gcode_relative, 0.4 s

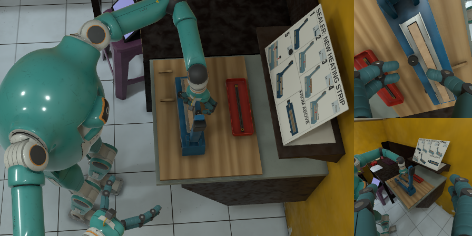R 412 -277 547, 24 93 -29, 97 -26 -4, 126, tips 0 -75 146, 12 74 147, -12 74 147. L 442 253 137, 7 0 -100, -99 8 -7, 43, tips 0 30 130, 12 -30 132, -12 -30 132. Base. Camera 634 -633 1816, -14 43 -89, 94 34 2

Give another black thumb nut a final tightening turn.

T2 G91 G1 X-1.1 Y-0.5 Z48.8 A-0.1 B-14.4 C1.3 S50.0
T2 M100 (index) 0.0 1.1 -0.4
